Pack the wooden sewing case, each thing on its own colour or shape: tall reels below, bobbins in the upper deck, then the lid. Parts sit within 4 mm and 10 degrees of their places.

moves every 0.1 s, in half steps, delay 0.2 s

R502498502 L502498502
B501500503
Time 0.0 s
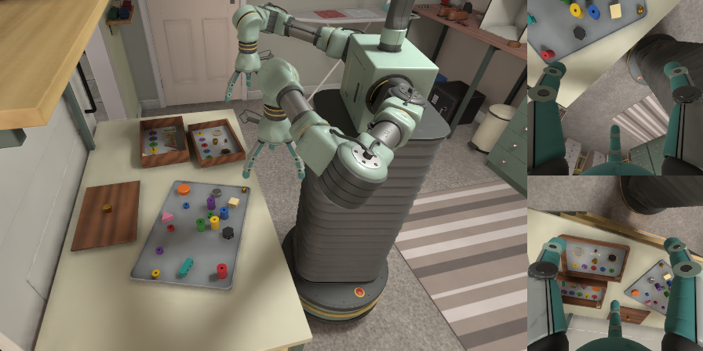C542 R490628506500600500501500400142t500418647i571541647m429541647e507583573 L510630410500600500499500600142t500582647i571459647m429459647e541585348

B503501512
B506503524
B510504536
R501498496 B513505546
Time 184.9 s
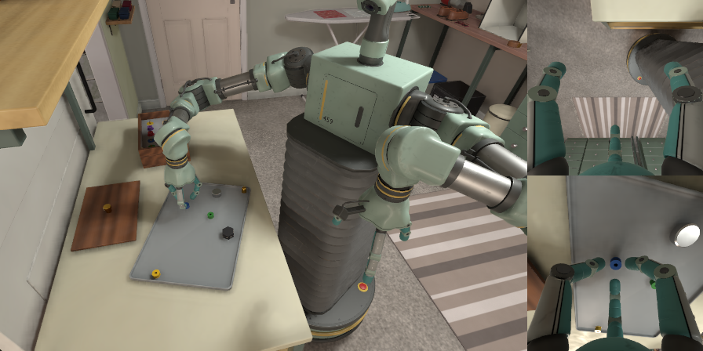C542 R441680424500600500591501458035t500475646i522513646m478512647e446625494 L558630346500600500431500572142t500582647i571459647m429459647e622585322

R502512500
R502514502
R502512502
R500512502
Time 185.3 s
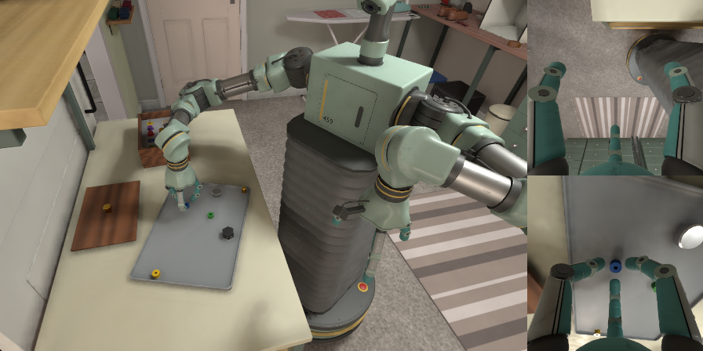C542 R441683424500600500591500458035t500475646i522513646m478512647e446627494 L558630346500600500431500572142t500582647i571459647m429459647e622585322

hold
hold
R502500500
hold
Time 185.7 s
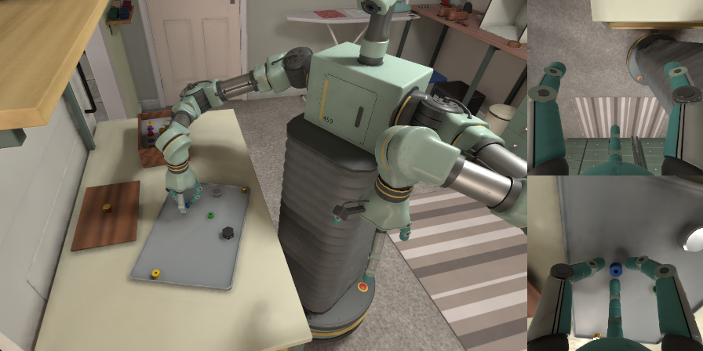C542 R441685424500600500591500458035t500475646i522513646m478512647e447628494 L558630346500600500431500572142t500582647i571459647m429459647e622585322

hold
R502498502
Rt500502500i499499500m503499500
Rt500504500i496498500m505498500
hold
Rt500504500i496498500m505497500
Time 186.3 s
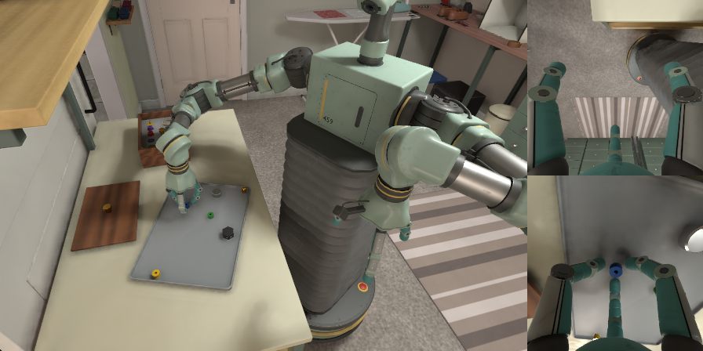C542 R441685424499600500591501458033t500476646i521512646m479512647e447628494 L558630346500600500431500572142t500582647i571459647m429459647e622585322

Rt500504500i496498500m504497500
Rt500504500i496498500m505497500
Rt500504500i496498500m505497499
Rt500504500i496498500m505497499
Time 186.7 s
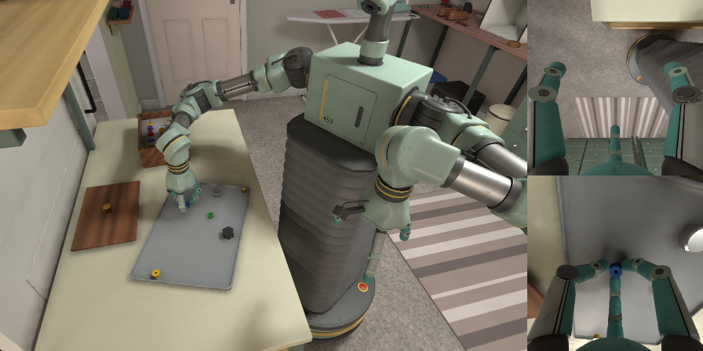C542 R441685424500600500591501458021t500481646i516510646m485509647e447628494 L558630346500600500431500572142t500582647i571459647m429459647e622585322

Rt500502501i501500500m501500500
Rt500503498i495497497m506497497
Rt500507496i489494494m511494494
Rt500510494i485492492m515491491
Rm514492492
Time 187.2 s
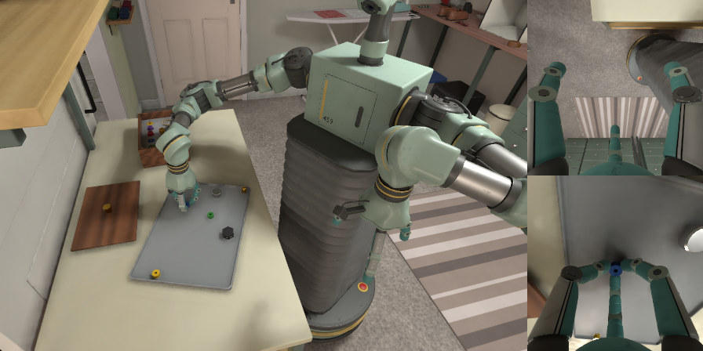C542 R441685424499600500591501458017t500484647i516509647m487508647e447628494 L558630346500600500431500572142t500582647i571459647m429459647e622585322

R502486502t500509496
R502472502
R499444506
R497422510
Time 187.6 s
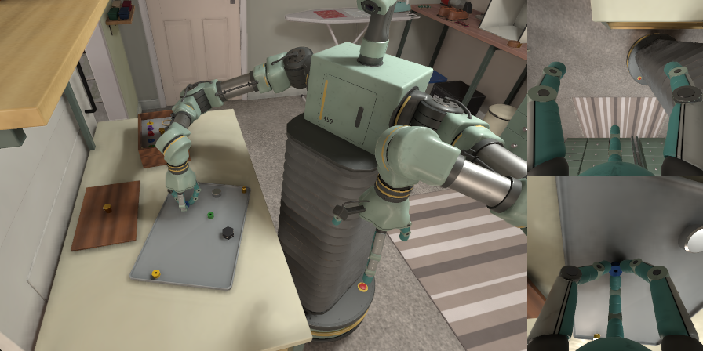C542 R441685424500600500591500458015t500485646i514508646m488507646e447628494 L558630346500600500431500572142t500582647i571459647m429459647e622585322

R489408523500502500500
R481408536500504498500
R470418555500506498500
R458432571500508500500
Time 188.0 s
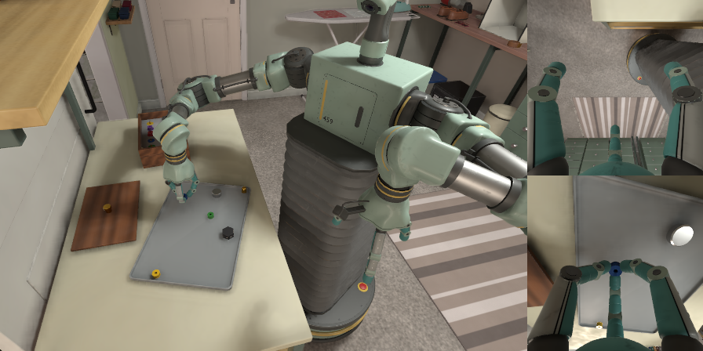C542 R440675425499600500590501457015t500484646i514508646m488507646e445622496 L558630346500600500431500572142t500582647i571459647m429459647e622585322

R447450592500508500500
R437464607500510500500
R429478620500510500500
R427484625500512500500
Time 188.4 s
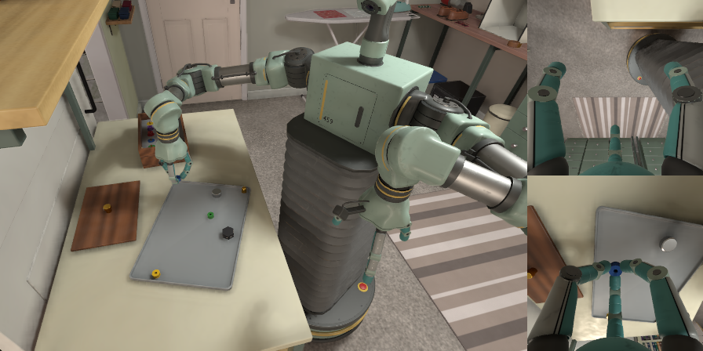C542 R434664435500600500589500454015t500484646i514508646m488507646e444614505 L558630346500600500431500572142t500582647i571459647m429459647e622585322

R424490629500512500500
R424490629500514500500
R424492629500514500500
R424490629500514502500
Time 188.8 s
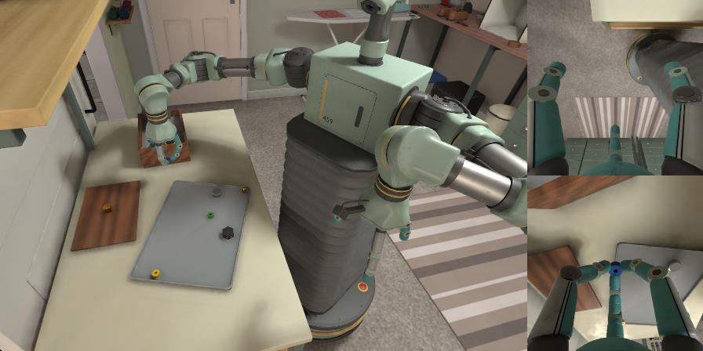C542 R423661454500600500586500449015t500484646i514508646m488507646e447610520 L558630347500600500431500572142t500582647i571459647m429459647e622585322

R424492629500512500500
R424494629502510502500
R429502624502510500500
R434512616502508502500
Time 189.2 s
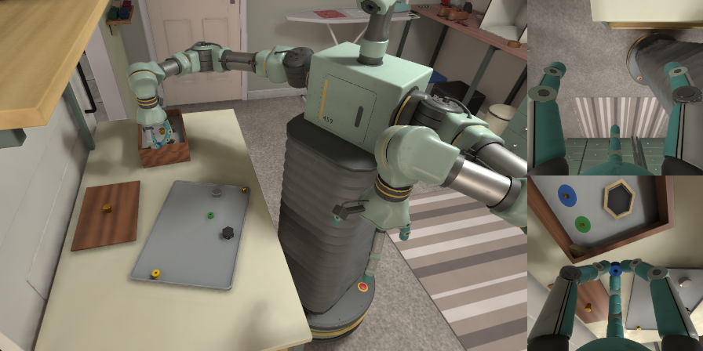C542 R410660475500600500582500442015t500484646i514508646m488507646e452606532 L558630347500600500431500572142t500582647i571459647m429459647e622585322

R447522594
R463532568500504502500
R479532539
R491528519500502500500
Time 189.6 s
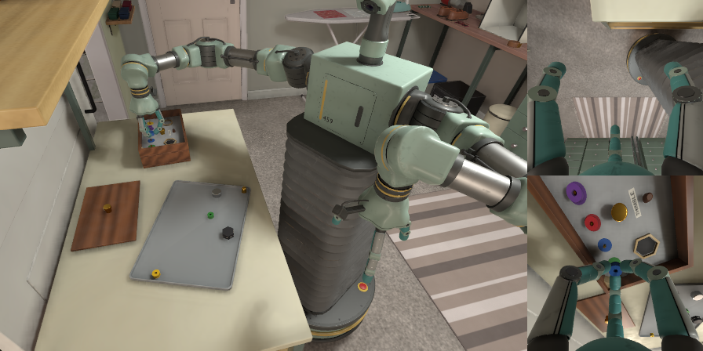C542 R399662493500600500579500439015t500484646i514508646m488507646e454604537 L558630347500600500431500572142t500582647i571459647m429459647e622585322

R499518506
hold
hold
hold
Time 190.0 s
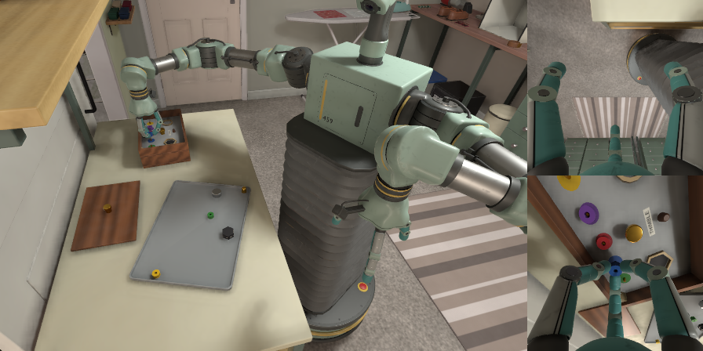C542 R396667498500600500578500438015t500484646i514508646m488507646e455605538 L558630347500600500431500572142t500582647i571459647m429459647e622585322

hold
R502496500i487492493m512493493
hold
R502500500
R502504498
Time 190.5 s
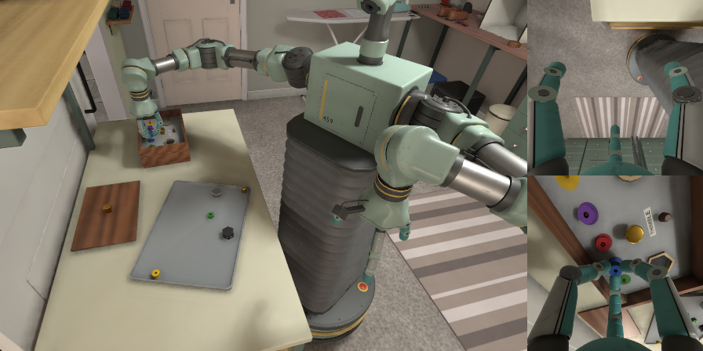C542 R396668498500600500578500438015t500484646i514508646m488507646e455605538 L558630347500600500431500572142t500582647i571459647m429459647e622585322

R502508498
R502510498
R504510499
R504510499
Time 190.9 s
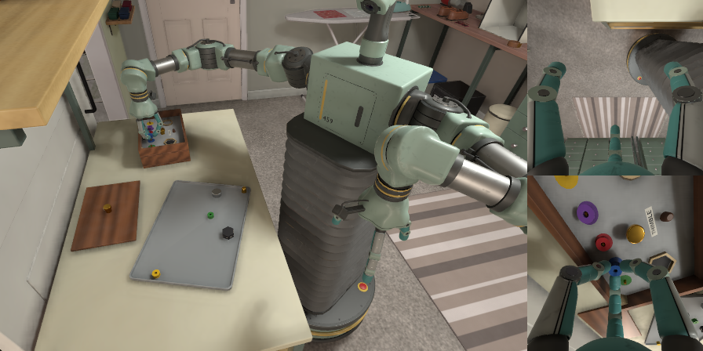C542 R396669498500600500578500438015t500484646i514508646m488507646e455606537 L558630347500600500431500572142t500582647i571459647m429459647e622585322

R504510499
R502510500
R502508502
hold
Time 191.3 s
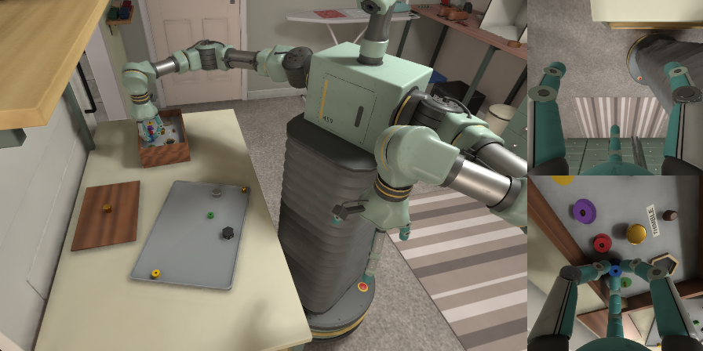C542 R396671498500600500578500438015t500484646i514508646m488507646e455606537 L558630347500600500431500572142t500582647i571459647m429459647e622585322

hold
hold
Rt500508496i489494494m510494494
Rt500503499i495497498m504498498
Rt500499500i501500500m499500500
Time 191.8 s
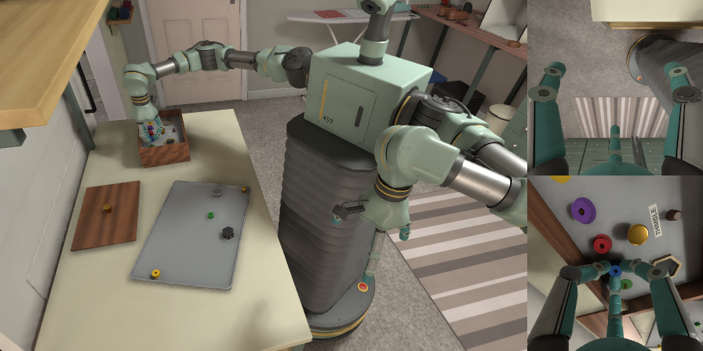C542 R396672498500600500578500438015t500484646i514508646m488507646e455607537 L558630347500600500431500572142t500582647i571459647m429459647e622585322

Rt500498500i502501500m499501500
Rt500497500i503501500m498501500
Rt500497500i503501500m498501500
Rt500498500i502501500
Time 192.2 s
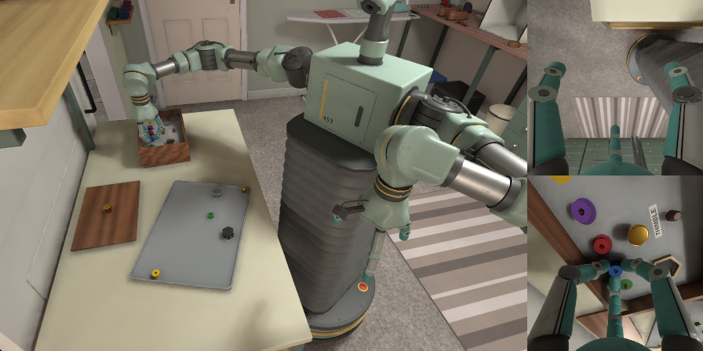C542 R396672498500600500578500438019t500482646i516509646m486508647e455607537 L558630347500600500431500572142t500582647i571459647m429459647e622585322

Rm497502500
Rt500498500i501501500m496502500
R504494499t500495500i503502500m495503500
R504492499i503502500
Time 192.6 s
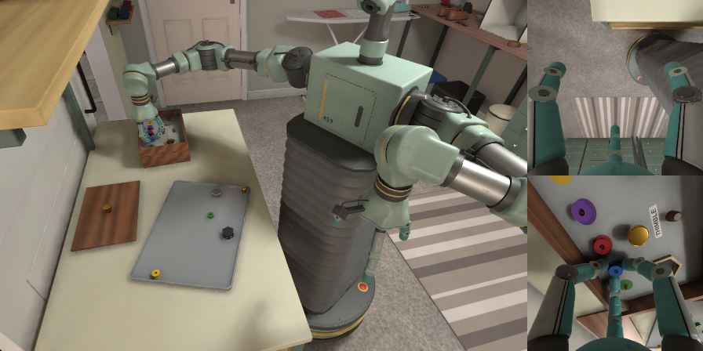C542 R396672498500600500578500438024t500480646i518510646m483509647e455607537 L558630347500600500431500572142t500582647i571459647m429459647e622585322

R504488499
R502482498
R502472498m499501500
R504462499i501501500
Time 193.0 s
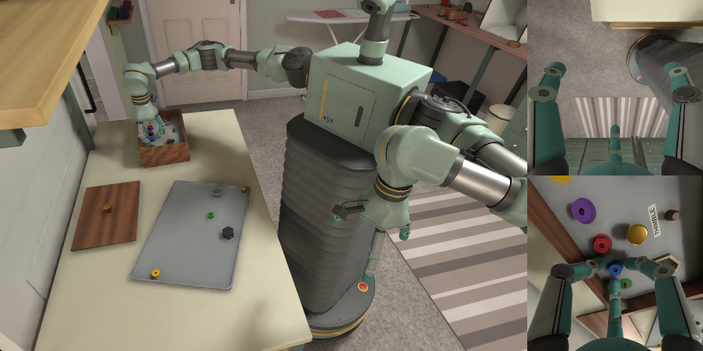C542 R396671498500600500578500438033t500475646i521512646m479512647e455607537 L558630347500600500431500572142t500582647i571459647m429459647e622585322

R513456490500498500500
R524454475500496500500
R543456451500488500500
R560462427500480500500
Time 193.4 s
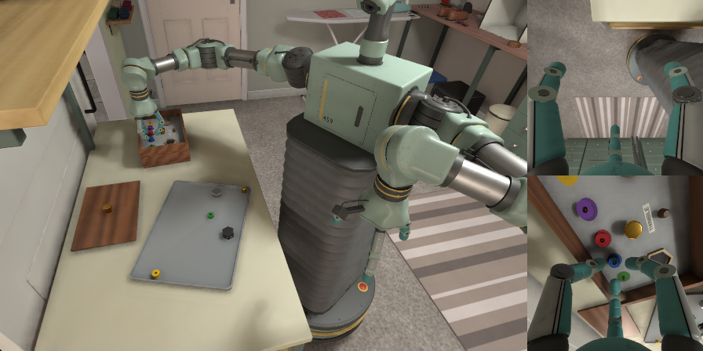C542 R397666497500600500579500438035t500475646i522513646m478512647e455605537 L558630347500600500431500572142t500582647i571459647m429459647e622585322

R577472405500472500500
R587482395500466500500
R594490389500460500500
R594496387500456500500
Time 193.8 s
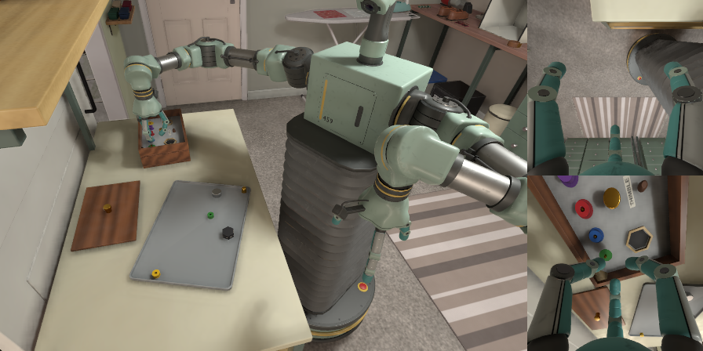C542 R406660485500600500585500447035t500475646i522513646m478512647e454604537 L558630347500600500431500572142t500582647i571459647m429459647e622585322

R594496387500452500500
R592496389500452500500
R591496391498450500500
R591498393498450500500
